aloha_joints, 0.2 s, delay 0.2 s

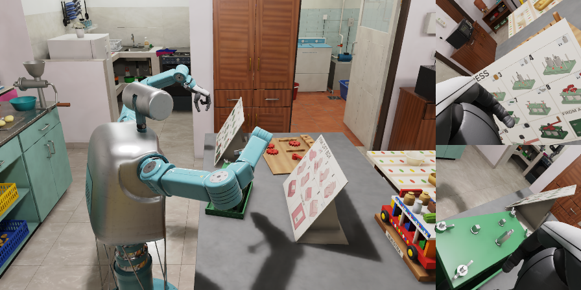R joints 132 68 -104 110 127 -69 -35, 444 -241 189, -1 1 -100, 25 97 0, 16, tips 16 25 124, 15 69 125, 7 43 74. L joints 147 67 -103 109 92 -84 41, 498 327 283, 0 0 -100, -100 1 0, 15, tips 15 -25 124, 15 -68 125, 6 -44 74. Torso joints 227. Base. Camera -164 -1285 854, 38 83 -41, 91 -42 -1
[2.571, 1.163, -1.801, 1.902, 1.601, -1.463, 0.718, 0.16, 0.015, -0.025, 0.124, 0.015, -0.068, 0.125, 0.006, -0.044, 0.074, 2.311, 1.187, -1.823, 1.925, 2.218, -1.204, -0.615, 0.17, 0.016, 0.025, 0.124, 0.015, 0.069, 0.125, 0.007, 0.043, 0.074, 0.227, 0.000, 0.000, 0.000]

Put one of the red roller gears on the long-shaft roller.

[2.572, 1.162, -1.800, 1.901, 1.603, -1.464, 0.717, 0.16, 0.014, -0.025, 0.124, 0.015, -0.068, 0.125, 0.006, -0.044, 0.075, 2.277, 1.024, -1.819, 1.520, 2.210, -1.255, -0.664, 0.42, 0.016, 0.008, 0.124, 0.015, 0.085, 0.125, 0.007, 0.043, 0.074, 0.227, 0.000, 0.000, 0.000]
